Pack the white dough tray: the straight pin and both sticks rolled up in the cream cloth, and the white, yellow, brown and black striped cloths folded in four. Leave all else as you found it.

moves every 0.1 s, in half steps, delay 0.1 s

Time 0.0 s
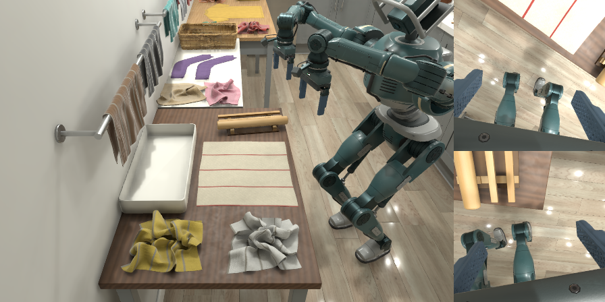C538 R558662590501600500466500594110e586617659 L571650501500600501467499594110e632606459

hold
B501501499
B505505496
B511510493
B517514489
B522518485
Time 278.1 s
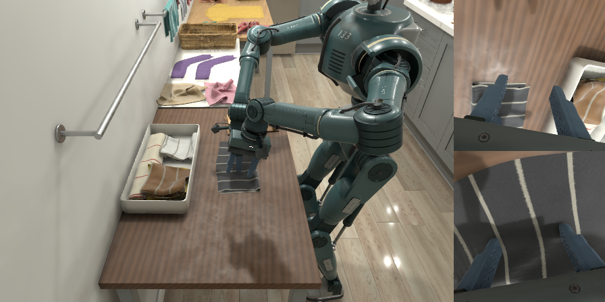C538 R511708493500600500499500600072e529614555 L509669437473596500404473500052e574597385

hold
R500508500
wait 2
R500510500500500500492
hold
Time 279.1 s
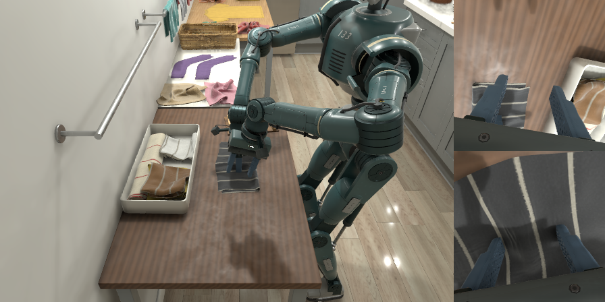C538 R510709493500600500499500600056e529614554 L509669437473596500404473500052e574597385

hold
hold
R502510501500500500492
hold
hold
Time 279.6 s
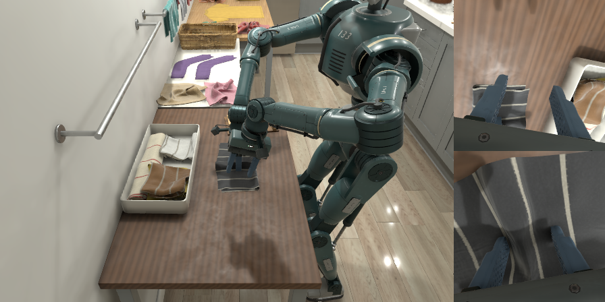C538 R510709493500600500499500600049e529614554 L509669437473596500404473500052e574597385

hold
R500510502500500498493
hold
hold
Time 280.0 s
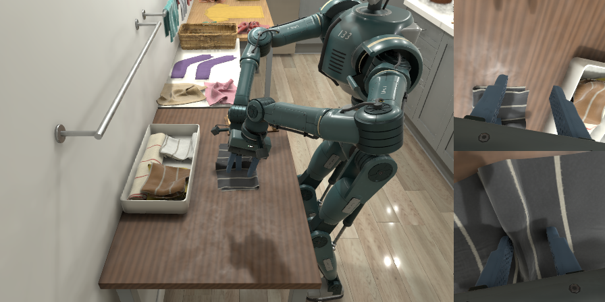C538 R510709493500600500499500600042e529614554 L509669437473596500404473500052e574597385

hold
R502508501500500500492
hold
hold
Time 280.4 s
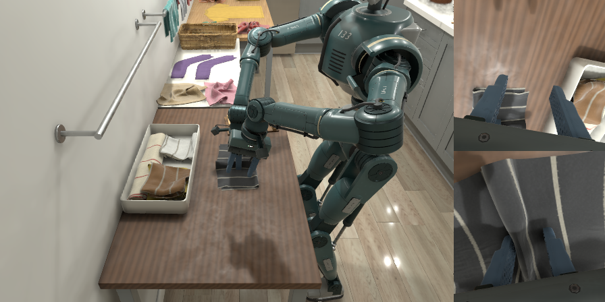C538 R510709493500600500499500600035e529614554 L509669437473596500404473500052e574597385

hold
R500508502500500500492
hold
hold
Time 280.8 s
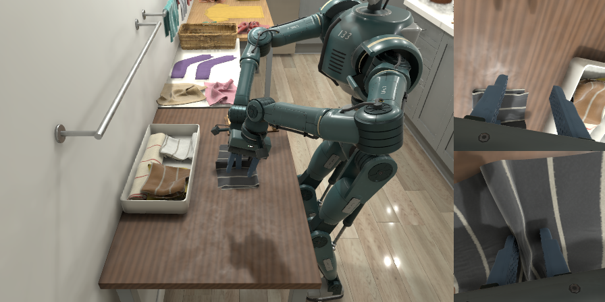C538 R510709493500600500499500600027e529614555 L509669437473596500404473500052e574597385

hold
R500508502500500500492
hold
hold
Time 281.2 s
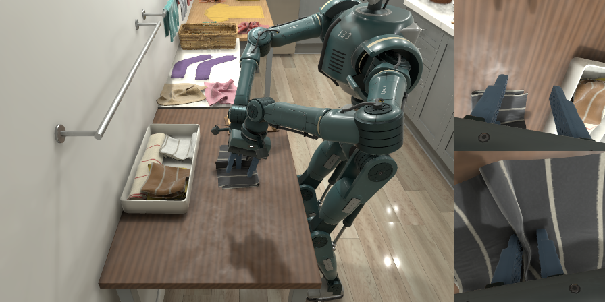C538 R510709493500600500499500600020e529614555 L509669437473596500404473500052e574597385

hold
R502508501502500500492
hold
hold
hold
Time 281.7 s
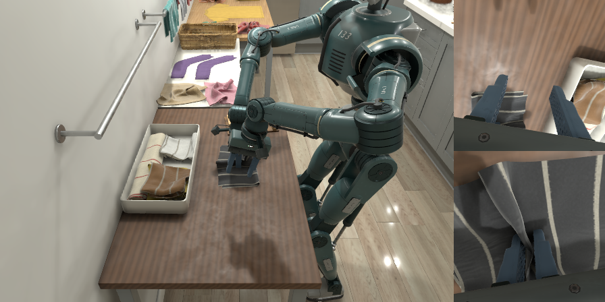C538 R510709493500600501499499600012e529614554 L509669437473596500404473500052e574597385

R500508502500500498494
R500508502500500498494
hold
R501506504 L500500500500500498500
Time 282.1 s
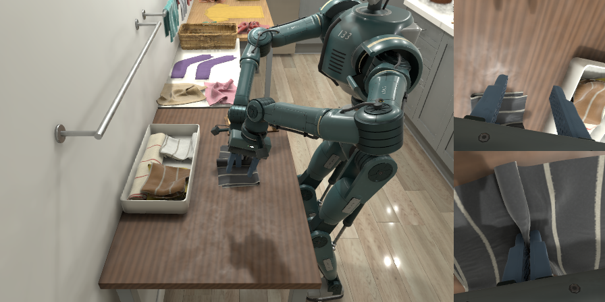C538 R510709492500600500499500600004e529614554 L509669437473596500404473500052e574597385

hold
L498500500
hold
hold
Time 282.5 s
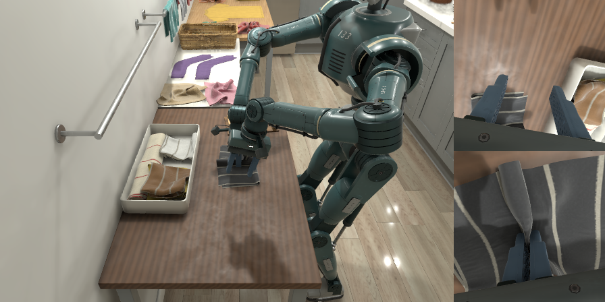C538 R510709492500600500499500600004e529614554 L509669437474597500403474500052e574597386

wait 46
R501490504
R501472504e495472503
R500448500500500500495 Le500494500
R500434500
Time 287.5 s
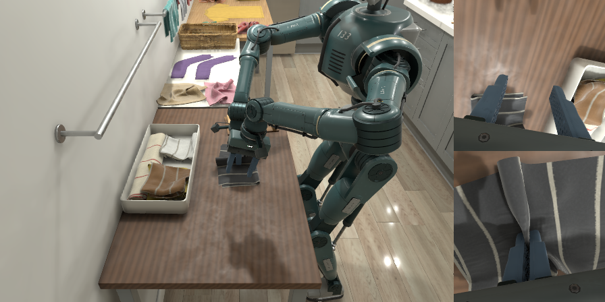C538 R511701493500600500499500600003e528609555 L509669437474597500403474500052e574596386

R500428500500504502500
R498428500500508502500
R496428501499512502500
R493430504499514502500
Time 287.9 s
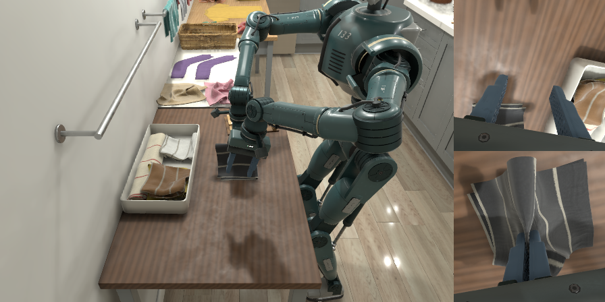C538 R510688493499600500504500600003e527599559 L509669437474597500403474500052e574596386

R490430509500516502500
R488432509499520504500
R486440510498526507500
R484450510496530507500
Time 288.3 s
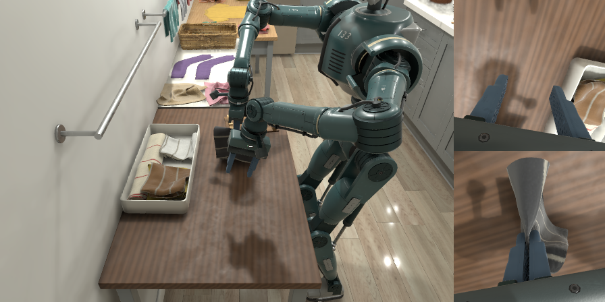C538 R507672495494600499522502598003e528589563 L509669437474597500403474500052e574596386

R481458513496532507500
R477462514494534510500
R472464513495534512500
R470466514494534510500e509466510
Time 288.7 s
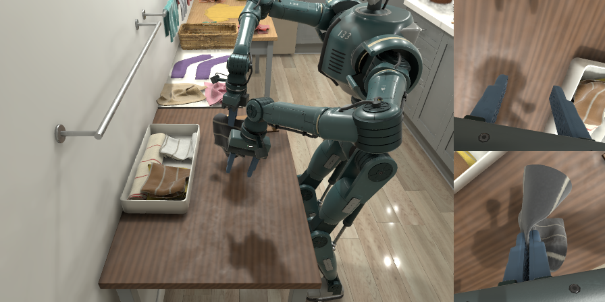C538 R503665498488599498542507590003e529583567 L509669437474597500403474500052e574596386

R467470517494534510500e508470508
R466472519496534509500e506478509
R465476517496534509500 L500500500
R463482516495532512500
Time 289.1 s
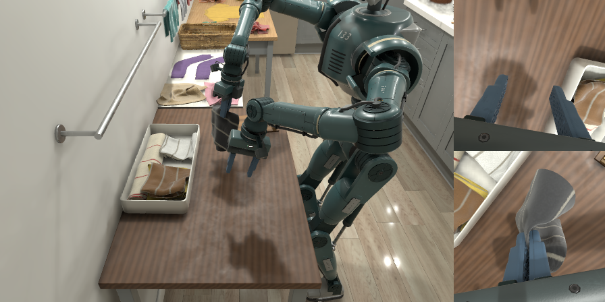C538 R496659501481598499563514577003e530577569 L509669437474597500403474500052e574596386

R463486516495532512500
R461490516495532512500
R461492516491532513500
R461496516487530516500
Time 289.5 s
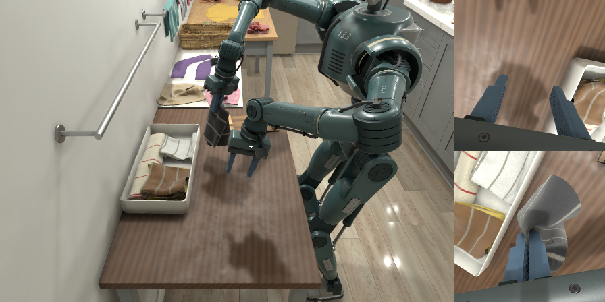C538 R487656505472596499577523559003e531576570 L509669437474597500403474500052e574596386

R459496519486528518500
R457496517486526518500
R455498518486528518500
R451498519486528518500
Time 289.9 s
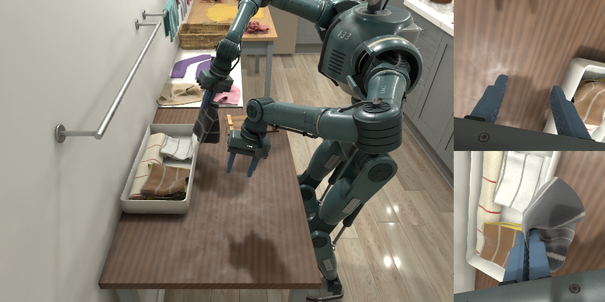C538 R478656508459591497584539539003e531575572 L509669437474597500403474500052e574596386

R449498517486528518500
R448498515487528516500
R449500511488528517500
R445500510486526518500
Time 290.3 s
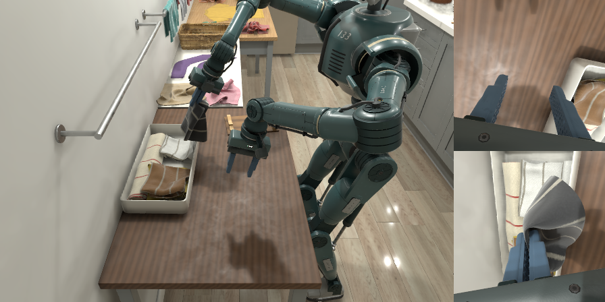C538 R467655512448585498584552517003e530577572 L509669437474597500403474500052e574596386

R438500509489520521500e492524492
R434502508491516523500e490534492
R431506505494508524500e489540488
R427508504496504526500e489548490
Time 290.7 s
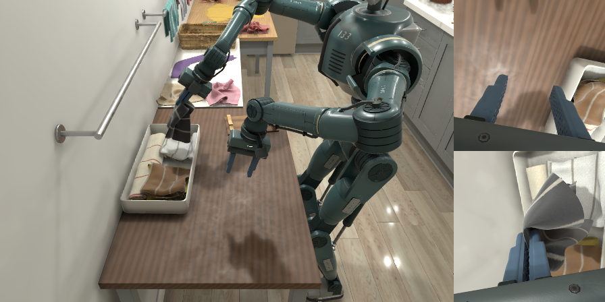C538 R453656513434576499575565503003e528583570 L509669437474597500403474500052e574596386

R427512504498502525500e490552486
R429514504500502525500
R428516502500500523500
R432516501499500521500e498562474
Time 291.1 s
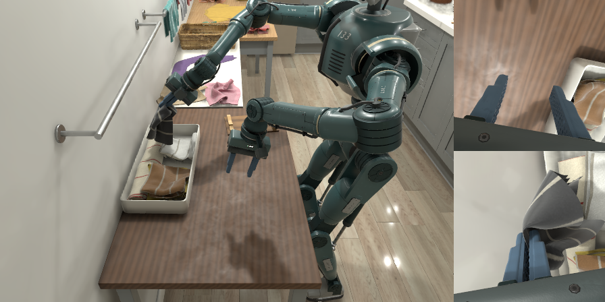C538 R437659514422563499563578501003e527594565 L509669437474597500403474500052e574596386

R447514501498500517500e499556480
R466508502499502513500
R484502500
hold
